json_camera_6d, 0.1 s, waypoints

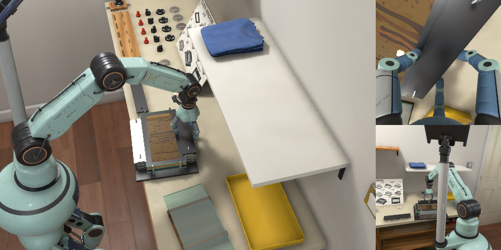R -4 23 1908, -4 69 72, 99 -9 14, 71, tips 0 -42 149, 36 25 148, -37 25 148. Base. Camera 1491, -3 -68 -73
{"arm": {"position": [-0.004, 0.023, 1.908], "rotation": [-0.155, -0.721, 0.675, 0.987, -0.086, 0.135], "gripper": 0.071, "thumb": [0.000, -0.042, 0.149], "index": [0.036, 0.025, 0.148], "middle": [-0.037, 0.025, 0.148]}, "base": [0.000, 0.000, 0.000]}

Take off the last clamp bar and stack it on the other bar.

{"arm": {"position": [-0.004, 0.021, 1.905], "rotation": [-0.164, -0.720, 0.674, 0.986, -0.093, 0.141], "gripper": 0.056, "thumb": [0.000, -0.022, 0.146], "index": [0.032, 0.014, 0.147], "middle": [-0.033, 0.016, 0.148]}, "base": [0.000, -0.001, 0.000]}
